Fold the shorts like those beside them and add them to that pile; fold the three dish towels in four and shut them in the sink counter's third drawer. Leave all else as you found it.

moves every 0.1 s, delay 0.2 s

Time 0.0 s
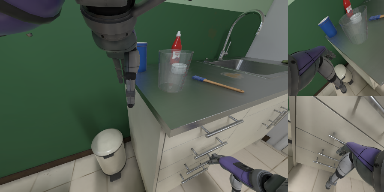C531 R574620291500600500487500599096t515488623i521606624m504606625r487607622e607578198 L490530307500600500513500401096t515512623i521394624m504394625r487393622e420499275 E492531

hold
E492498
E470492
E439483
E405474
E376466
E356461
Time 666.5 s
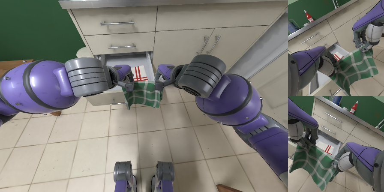C557 R514583317484598512488487598000t521545622i520560626m504555624r487553622e586581267 L484584316515598511488513402000t516456622i521441625m504442625r487446622e400558275 E500557

R500518500e494529505 L500519500e504534504
R500515500e493528507 L500516500e505532505
R500512500e492525508 L500512500e505529506
R500508500e493518505 L501507500501500500500e510531501
R500504499501500500500e494511500 Le516537493
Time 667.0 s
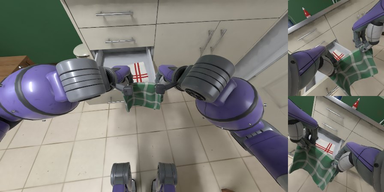C557 R514580312484598512488487598000t521545622i520560626m504555624r487553622e582583266 L484581312515598511488513402000t516456622i521441625m504442625r487446622e402563274 E500557

Re497505498 L499502500e516531490
R500501500 L499502500e509516494
hold
hold
hold
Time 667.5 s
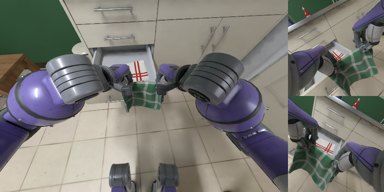C557 R514578311484598513488486598000t521545622i520560626m504555624r487553622e581583265 L484579311515598512488514402000t516456622i521441625m504442625r487446622e408572270 E500557

hold
hold
hold
hold
hold
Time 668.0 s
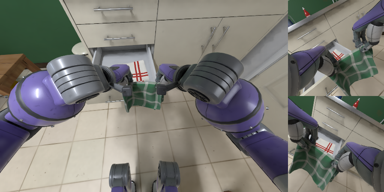C557 R514578311484598513488486598000t521545622i520560626m504555624r487553622e581583265 L484579311515598512488514402000t516456622i521441625m504442625r487446622e408572270 E500557

hold
B506500505
B519501517
B534502531
B542502539
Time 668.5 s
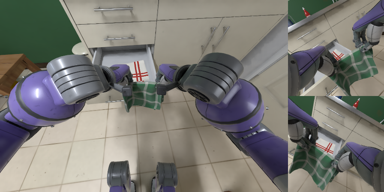C557 R514578312484598513488485598000t521545622i520560626m504555624r487553622e580583268 L484579311515598513488515402000t516456622i521441625m504442625r487446622e407572271 E500557

B539502536
B526501525
hold
hold
hold
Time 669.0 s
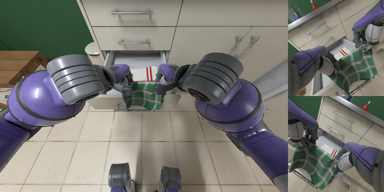C557 R514579311484598512488486598000t521545622i520560626m504555624r487553622e581583265 L484579311515598512488514402000t516456622i521441625m504442625r487446622e408571269 E500557

hold
hold
hold
hold
hold
R500504506 L500504506
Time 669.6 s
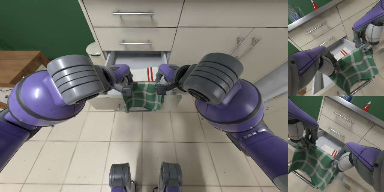C557 R514578311484598513488486598000t521545622i520560626m504555624r487553622e581583265 L484579311515598512488514402000t516456622i521441625m504442625r487446622e408572270 E500557

R500509512 L500508511
R500511514500499499500 L500510514500501501500
R501510513 L500510514
R501510514 L500510514
R501510514500500499500 L500510514500500500500
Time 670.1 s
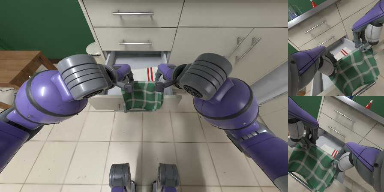C557 R514582317485598512487486598000t521545622i520560626m504555624r487553622e581583264 L484583316514598512487514402000t516456622i521441625m504442625r487446622e407572269 E500557

R500511514 L500510514
R500511514 L500511514500500501500
R501511515500500500500 L500511515
R501511515 L500512515
R500512516 L500512515
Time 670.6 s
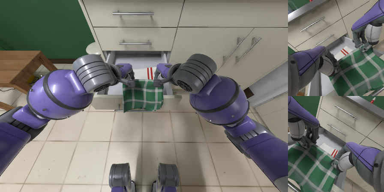C557 R514588324486598512487487598000t521545622i520560626m504555624r487553622e581584264 L484588324514598512486513402000t516456622i521441625m504442625r487446622e408573269 E500557

R500513516 L500512515
R500513516 L500513516
R500512514 L500512515
R500507508 L500507509
hold
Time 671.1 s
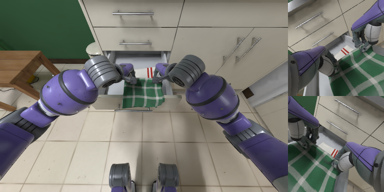C557 R514595333486598512487487598000t521545622i520560626m504555624r487553622e580584264 L484595332514598512486513402000t516456622i521441625m504442625r487446622e410575269 E500557

R500500500
hold
hold
hold
hold
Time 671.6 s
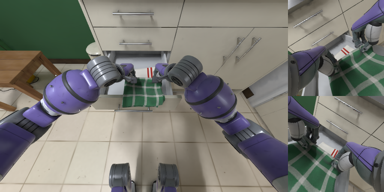C557 R514595333486598512487486598000t521545622i520560626m504555624r487553622e580584264 L484595333514598512486514402000t516456622i521441625m504442625r487446622e410575269 E500557

hold
hold
hold
hold
R501507505 L500507505e499498500
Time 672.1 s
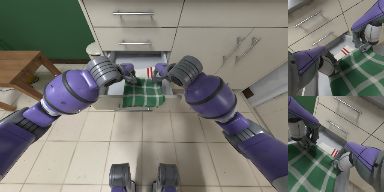C557 R514595333486598512487486598000t521545622i520560626m504555624r487553622e580584264 L484595333514598512486514402000t516456622i521441625m504442625r487446622e410575269 E500557

R501514509 L500514509
R500518511 L500518511
R500518511 L500518511
R500517511 L500517511
R500517511 L500517510
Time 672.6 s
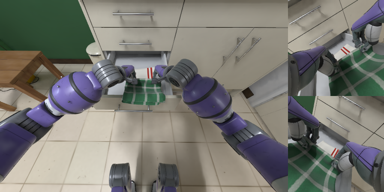C557 R515603338486598512487487598000t521545622i520560626m504555624r487553622e579585263 L484603338514598512486513402000t516456622i521441625m504442625r487446622e411576269 E500557

R500516511e500501501 L500516510
R501516511 L500516511
R501512512 L500513512
R500509513 L500510513
R500508514 L500508514
